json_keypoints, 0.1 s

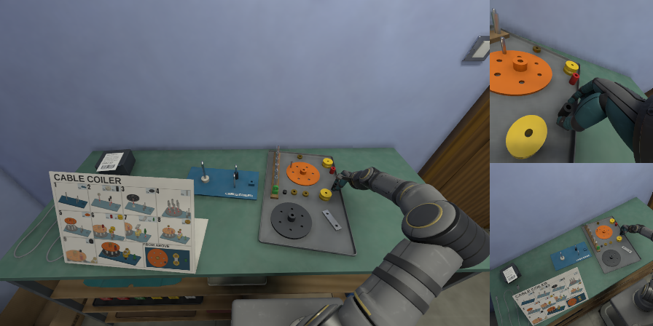R 582 -234 30, 14 31 -94, 91 -42 0, 19, tips 13 17 104, 13 61 105, 5 37 62. Base. Camera 23 156 675, 74 -1 -68, -2 -100 0
{"arm": {"points": [565.0, -270.9, 142.7, 564.3, -225.6, 29.9, 599.4, -241.9, 29.8], "thumb": [13.0, 17.5, 104.4], "index": [12.8, 61.0, 104.9], "middle": [5.3, 36.7, 62.3]}, "base": [0.0, 0.0, 0.000]}

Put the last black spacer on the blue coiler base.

{"arm": {"points": [565.0, -271.1, 142.5, 566.8, -226.9, 29.7, 596.8, -240.8, 29.6], "thumb": [13.0, 22.5, 104.4], "index": [12.8, 57.0, 105.0], "middle": [5.3, 36.9, 61.8]}, "base": [0.2, 0.1, 0.000]}
